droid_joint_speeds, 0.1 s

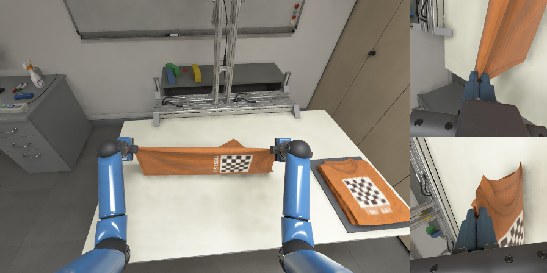R joints 12 20 95 8 -74 -102, 682 -314 236, 67 0 -74, -74 0 -67, 6. L joints 13 21 93 9 -73 -103, 689 322 235, 67 0 -74, -74 0 -67, 5. Torso joints 714. Base. Head 0 45. Camera 113 0 892, 71 0 -71, 0 -100 0

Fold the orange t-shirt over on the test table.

[-0.04, 0.21, -0.34, -0.02, 0.12, 0.02, 0.92, -0.04, 0.21, -0.32, -0.02, 0.11, 0.02, 0.93, 0.000, -0.063, 0.000, 0.00, 0.00, 0.00]
